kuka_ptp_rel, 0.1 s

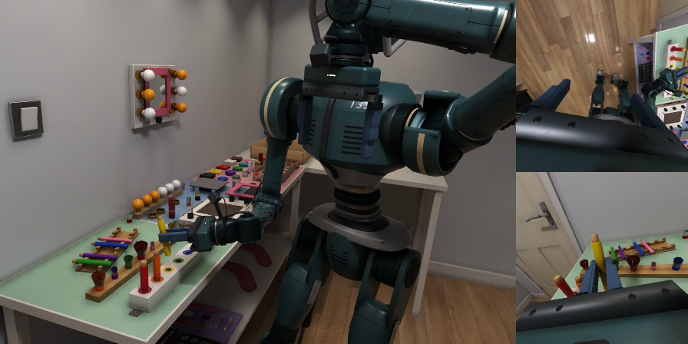R joints -3 9 -33 110 -74 -85 78, 433 -253 132, 66 -73 -16, -74 -67 -1, 14. L joints 133 43 -102 106 -55 98 -117, 379 173 437, 0 0 -100, 0 -100 0, 110. Torso joints 455. Base. Camera 894 518 556, -68 -68 -27, -71 70 5

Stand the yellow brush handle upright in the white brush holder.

R: PTP_REL {A1 -0.01, A2 -0.08, A3 -0.06, A4 -0.19, A5 -0.12, A6 0.01, A7 0.15}
R: GRIP(0.3)
L: PTP_REL {A1 -0.01, A2 0.08, A3 -0.01, A4 0.02, A5 -0.02, A6 0.00, A7 -0.05}
